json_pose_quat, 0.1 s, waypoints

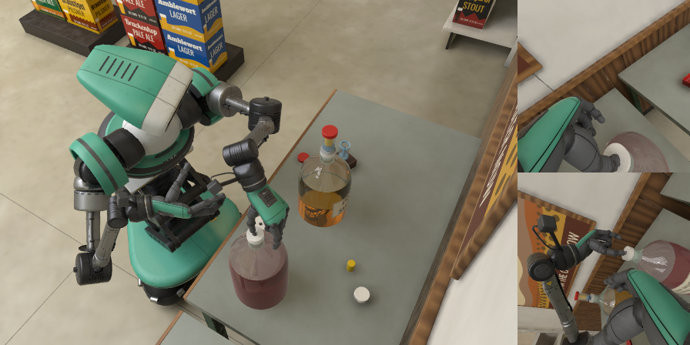R 472 -71 377, -5 98 17, 93 10 -34, 96, tips 15 -12 123, 21 106 124, 4 106 125, -13 107 122, -28 104 102. L 667 -55 320, 2 -20 -98, -100 -8 0, 37, tips 15 -11 124, 15 -82 126, 7 -43 74, -10 -41 66, -21 -39 60. Base. Camera 1073 -399 1252, -47 40 -79, 70 71 -5
{"right": {"position": [0.472, -0.071, 0.377], "rotation": [0.639, -0.518, -0.380, -0.423], "gripper": 0.096, "thumb": [0.015, -0.012, 0.123], "index": [0.021, 0.106, 0.124], "middle": [0.004, 0.106, 0.125], "ring": [-0.013, 0.107, 0.122], "little": [-0.028, 0.104, 0.102]}, "left": {"position": [0.667, -0.055, 0.320], "rotation": [0.070, 0.730, -0.676, 0.075], "gripper": 0.037, "thumb": [0.015, -0.011, 0.124], "index": [0.015, -0.082, 0.126], "middle": [0.007, -0.043, 0.074], "ring": [-0.010, -0.041, 0.066], "little": [-0.021, -0.039, 0.060]}, "base": [0.000, 0.000, 0.000]}

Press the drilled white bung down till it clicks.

{"left": {"position": [0.669, -0.055, 0.296], "rotation": [0.061, 0.731, -0.676, 0.071], "gripper": 0.038, "index": [0.015, -0.083, 0.126], "middle": [0.007, -0.043, 0.073], "ring": [-0.010, -0.040, 0.066]}}
